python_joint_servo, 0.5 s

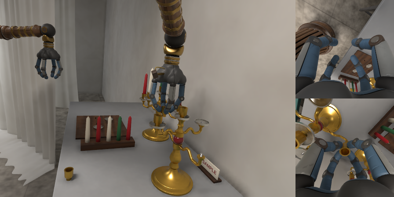R joints 66 96 -114 96 94 -66 -27, 657 -491 261, 0 0 -100, 58 82 0, 25, tips 0 -22 178, 23 0 179, 0 23 179, -22 0 179. L joints 84 66 -100 132 66 -98 -83, 471 359 259, 0 0 -100, 66 75 0, 59, tips 0 40 179, 39 0 179, 0 -39 179, -39 0 179. Torso joints 466. Camera 93 -936 468, 69 68 -24, 71 -69 11
right.servo_j([1.147, 1.668, -1.983, 1.668, 1.636, -1.147, -0.468])
right.gripper.move(0.025)
right.move_thumb(0.000, -0.022, 0.178)
right.move_index(0.023, 0.000, 0.179)
right.move_middle(0.000, 0.023, 0.179)
right.move_ring(-0.022, 0.000, 0.179)
left.servo_j([1.465, 1.158, -1.744, 2.301, 1.147, -1.714, -1.451])
left.gripper.move(0.059)
left.move_thumb(0.000, 0.040, 0.179)
left.move_index(0.039, 0.000, 0.179)
left.move_middle(0.000, -0.039, 0.179)
left.move_ring(-0.039, 0.000, 0.179)
torso.move(0.466)

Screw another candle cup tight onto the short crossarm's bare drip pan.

right.servo_j([1.131, 1.661, -1.915, 1.381, 1.730, -1.248, -1.094])
right.gripper.move(0.010)
right.move_thumb(0.000, -0.013, 0.174)
right.move_index(0.008, 0.001, 0.171)
right.move_middle(0.000, 0.008, 0.171)
right.move_ring(-0.007, 0.000, 0.171)
left.servo_j([1.465, 1.159, -1.743, 2.302, 1.149, -1.715, -1.450])
left.move_thumb(0.000, 0.041, 0.179)
